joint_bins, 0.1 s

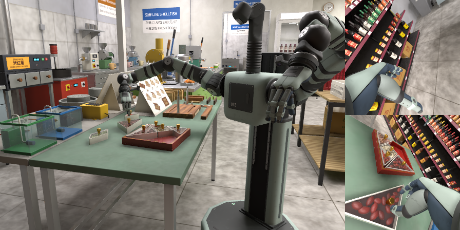R joints 136 52 -16 58 -47 -73 -73, 464 -492 85, 0 1 -100, 36 93 1, 22, tips 12 15 105, 13 63 106, 6 37 62, -8 34 55. L joints 171 49 17 85 56 -28 -59, 502 448 264, 1 0 -100, -100 -8 -1, 81, tips 13 10 103, 18 -89 104, 3 -89 105, -11 -90 102. Torso joints 568. Base. Camera 1069 806 411, -55 -80 -23, -82 57 0

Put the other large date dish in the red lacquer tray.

128 128 127 128 128 128 128 69 128 128 128 128 128 128 128 128 128 128 128 128 128 128 128 128 128 128 128 255 128 128 128 128 128 128 128 128 128 128 128 128 128 128 128 128
